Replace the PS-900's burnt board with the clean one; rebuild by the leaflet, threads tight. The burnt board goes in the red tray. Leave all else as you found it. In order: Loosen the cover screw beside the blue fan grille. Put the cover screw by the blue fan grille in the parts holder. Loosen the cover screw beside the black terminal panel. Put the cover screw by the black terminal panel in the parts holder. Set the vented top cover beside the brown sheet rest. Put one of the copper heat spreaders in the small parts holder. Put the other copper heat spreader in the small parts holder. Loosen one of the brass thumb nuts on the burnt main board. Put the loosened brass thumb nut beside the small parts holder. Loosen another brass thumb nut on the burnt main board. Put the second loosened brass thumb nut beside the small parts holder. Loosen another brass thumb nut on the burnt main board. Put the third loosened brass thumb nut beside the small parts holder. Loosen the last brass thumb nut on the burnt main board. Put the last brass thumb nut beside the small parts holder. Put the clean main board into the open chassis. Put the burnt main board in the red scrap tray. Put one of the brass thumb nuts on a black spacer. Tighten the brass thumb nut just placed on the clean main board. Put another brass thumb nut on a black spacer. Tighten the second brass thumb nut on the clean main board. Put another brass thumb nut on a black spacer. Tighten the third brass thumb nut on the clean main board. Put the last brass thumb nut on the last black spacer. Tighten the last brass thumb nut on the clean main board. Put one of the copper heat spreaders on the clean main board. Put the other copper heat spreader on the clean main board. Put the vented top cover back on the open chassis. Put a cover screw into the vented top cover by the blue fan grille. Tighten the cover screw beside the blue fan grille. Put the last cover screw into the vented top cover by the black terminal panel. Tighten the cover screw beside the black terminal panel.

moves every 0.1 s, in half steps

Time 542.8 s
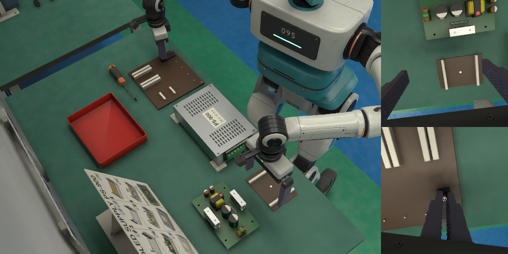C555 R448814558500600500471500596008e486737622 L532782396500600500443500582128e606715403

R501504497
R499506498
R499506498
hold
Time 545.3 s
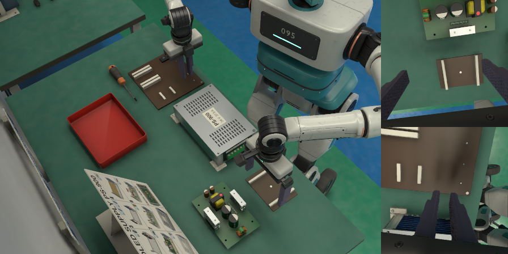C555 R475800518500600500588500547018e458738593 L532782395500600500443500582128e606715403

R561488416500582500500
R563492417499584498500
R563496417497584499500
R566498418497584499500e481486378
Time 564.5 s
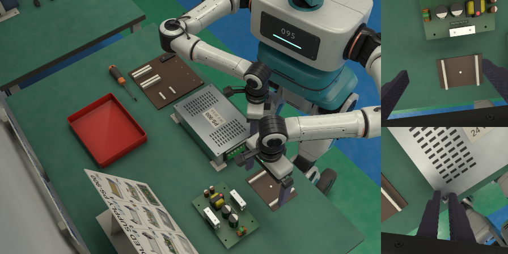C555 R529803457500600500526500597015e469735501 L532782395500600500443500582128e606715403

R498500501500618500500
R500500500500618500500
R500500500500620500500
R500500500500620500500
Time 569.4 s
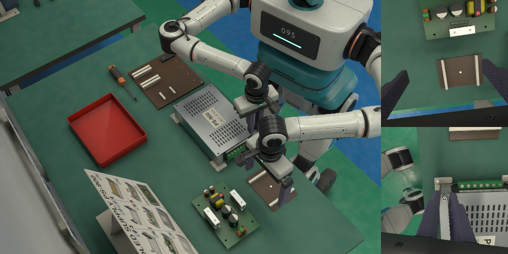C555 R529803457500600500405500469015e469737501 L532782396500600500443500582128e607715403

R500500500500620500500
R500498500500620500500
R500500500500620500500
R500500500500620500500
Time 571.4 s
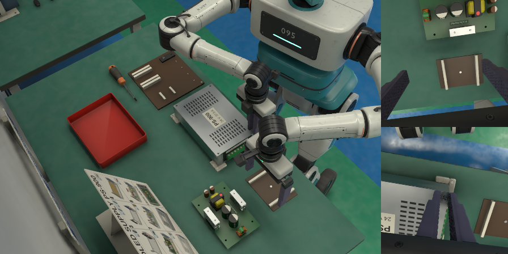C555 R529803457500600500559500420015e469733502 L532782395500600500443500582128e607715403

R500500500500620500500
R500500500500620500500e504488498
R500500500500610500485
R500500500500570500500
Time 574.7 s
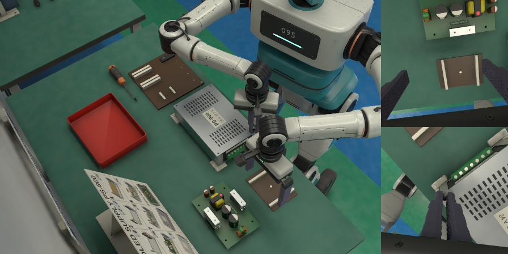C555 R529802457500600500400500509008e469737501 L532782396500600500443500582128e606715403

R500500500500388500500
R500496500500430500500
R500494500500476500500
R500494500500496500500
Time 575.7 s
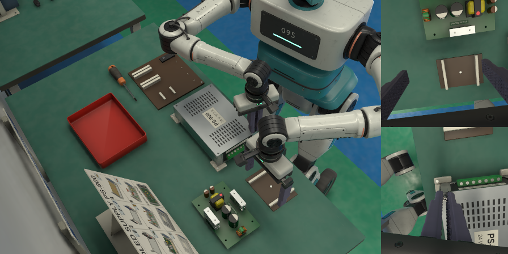C555 R529800457500600500405500467008e469736501 L532782395500600500443500582128e607715403

R481472516500508500500
R463472534500516500500
R444482553500526500500
R430494566500534500500
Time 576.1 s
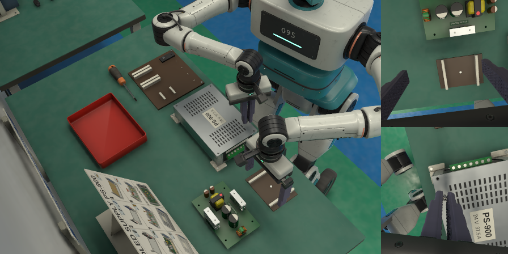C555 R522795464500600499402500479008e462734510 L532782395500600500443500582128e607715403

R427502573502536499500
R426504575503536501500
R426504575503538501500e463498604
R429504576503538501500e467500613
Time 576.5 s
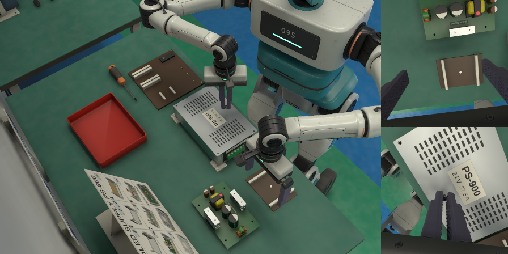C555 R507796478500600499400500503008e451734532 L532782395500600500443500582128e607715403

R430502578502536499500e479500618
R432502579503536501500
R434502582503536501500
R437504583503536501500
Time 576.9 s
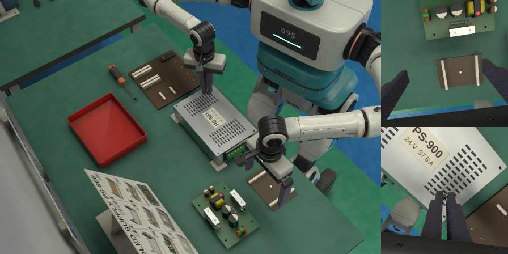C555 R490796497500600500406500534008e448735559 L532782395500600500443500582128e607715403

R439504584500538500500
R440504586501538502500
R444508589503536501500
R447514590503536501500
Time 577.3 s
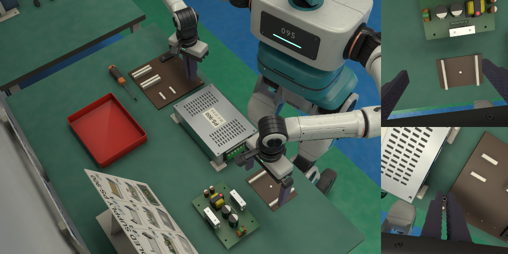C555 R478797513500600499417501556008e454737587 L532782396500600500443500582128e607715403

R449514590501536502500
R452514591501536502500
R455514592502536499500
R456516594502538499500e584504578 Le500500500
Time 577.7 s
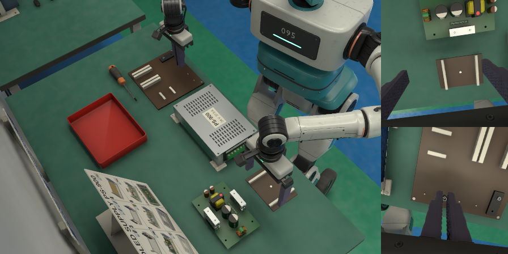C555 R466801535500600499438501579008e471737610 L532782396500600500443500582128e607715403

R458516595503538501500e583506568
R459514592501536502500e581502553
R464514583501532502500e570498541
R469516572503526501500e553498529
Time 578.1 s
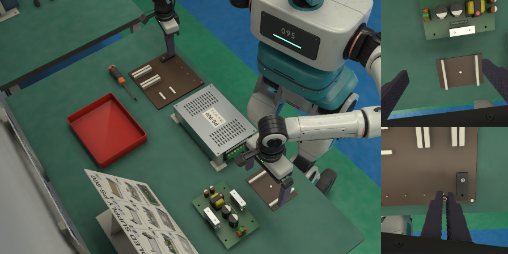C555 R457804555500600499462501592008e488738623 L532782396500600500443500582128e607715403

R479524551503518501500e533498517
R488532530500512500500
R496522513500506500500
R497506504
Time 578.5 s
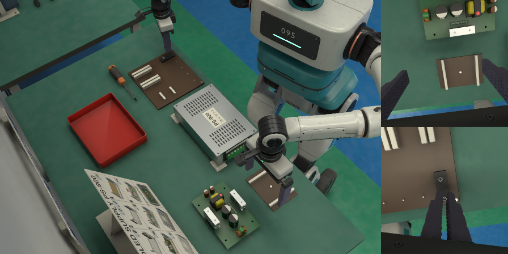C555 R453809562501600500471500596008e494738626 L532782396500600500443500582128e607715403

hold
hold
R509508500
R516514501
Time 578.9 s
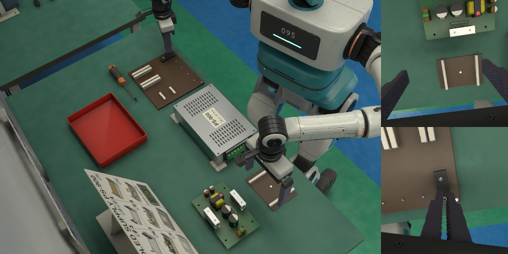C555 R454810562500600500471500596008e494737626 L532782395500600500443500582128e607715403

R513514503
R505514502
R500514500
R500510500
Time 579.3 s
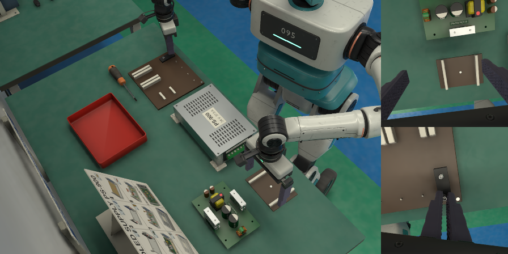C555 R455813563500600500471500596008e495737626 L532782395500600500443500582128e607715403

R500508500
R500508500
R500508500
R500510500
hold
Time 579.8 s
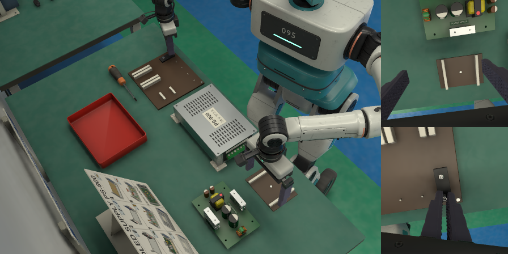C555 R456814563500600500471500596008e495737626 L532782395500600500443500582128e607715403

hold
R497506499
R497502499
R498502496
R501502497
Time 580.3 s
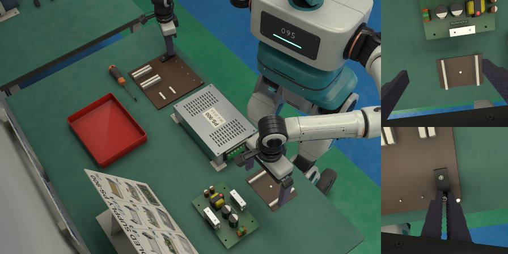C555 R455814563500600500471500596008e494737626 L532782396500600500443500582128e607715403

R504502498
R504502503
hold
R502502504
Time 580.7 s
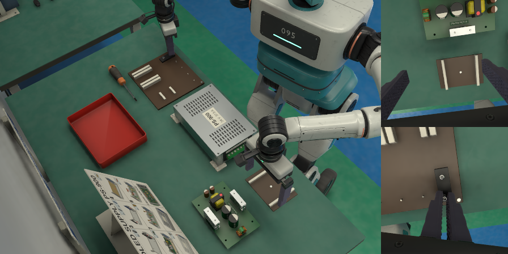C555 R456814562500600500471500596008e495737626 L532782395500600500443500582128e607715403

R500502504
R498502505
R495502503
hold
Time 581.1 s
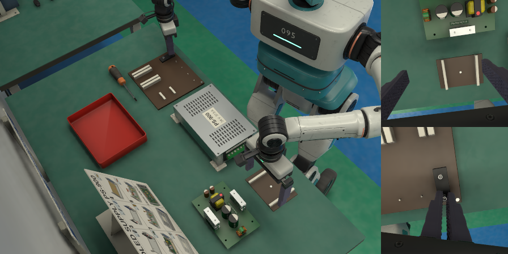C555 R455814563500600500471500596008e495737626 L532782395500600500443500582128e607715403

R496500497
R498500496
R499500494
R502500495
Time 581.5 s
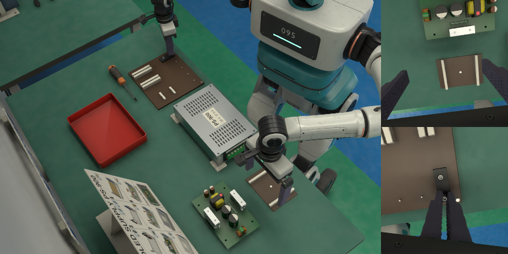C555 R455814563501600501471500596008e494737626 L532782396500600500443500582128e606715403

R503500496
R504500498
R504500500e505508502
R504500503
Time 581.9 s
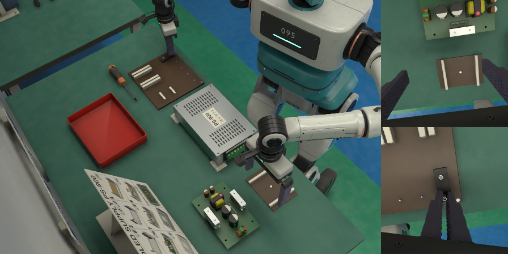C555 R456814563500600500471500596008e495737626 L532782395500600500443500582128e607715403

R501500502
R499500503
R496500502
R496500500
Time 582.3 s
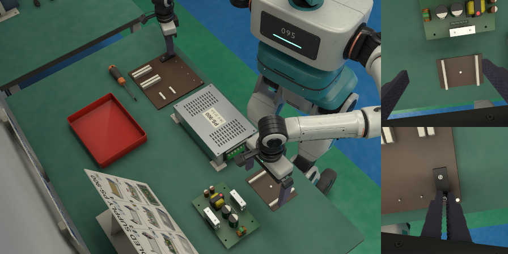C555 R455814563500600500471500596008e495737626 L532782395500600500443500582128e607715403

R494500496
R496498496
R498498496
R501500497
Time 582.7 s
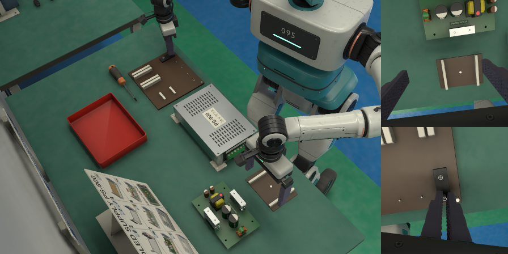C555 R455814563501600501471500596008e494737626 L532782396500600500443500582128e606715403

R502504499
R500508500
hold
hold
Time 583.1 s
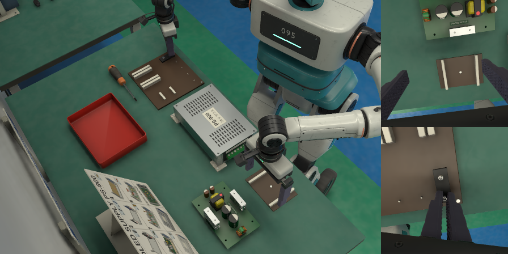C555 R455815563500600500471500596008e495737626 L532782395500600500443500582128e607715403

hold
R500504500
R500508500500500500510
R500508500
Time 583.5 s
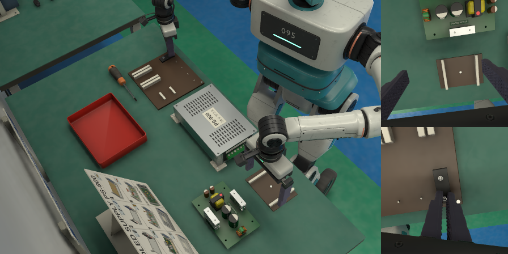C555 R455816563500600500471500596008e494737626 L532782395500600500443500582128e607715403

hold
hold
R500496500500500500540 L498496501500500500460
R501466497500500500540 L491476509500500500460
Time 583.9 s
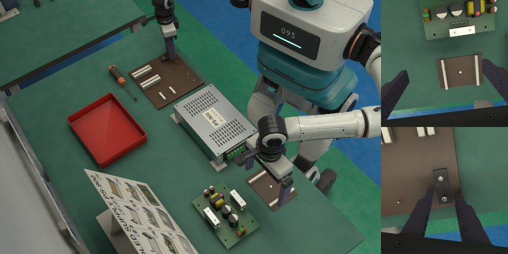C555 R455815563500600500471500596050e494737626 L531781396500600500443500582128e606715403

R504438489497498499533 L479460524501500502460
R512436461495494498500e480510492 L461478547504500503460
R519448427495492498500e450512480 L443508565506500504474
R526464404495492498500e427506465 L433524572509500504500
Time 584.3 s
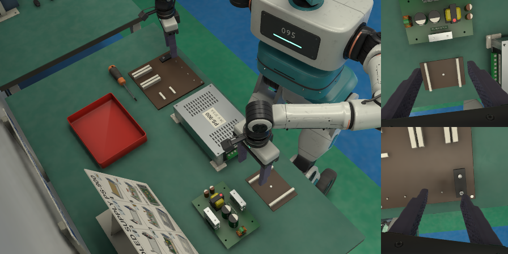C555 R458804554501600497468503595058e490738624 L523777405498600503443497582079e600713405

R531478397494492496500e418502454 L432528574509500504500
R535482395492490497500 L433526576508500507500
R537484396492490497500 L433526576508500507500
R544484400491492496500 L434526574508500507500e445512521
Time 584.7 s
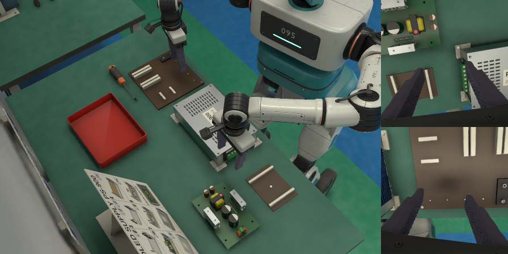C555 R467799529503600492461508592072e472738611 L506784423494599510443489582072e587716409

R547484402491492496500 L435528575508500507500e443514524
R554484403491490496500 L434526574508500507500e445514528
R561488407492490497500 L434526574508500507500
R568492412492492497500 L434526574507500505500
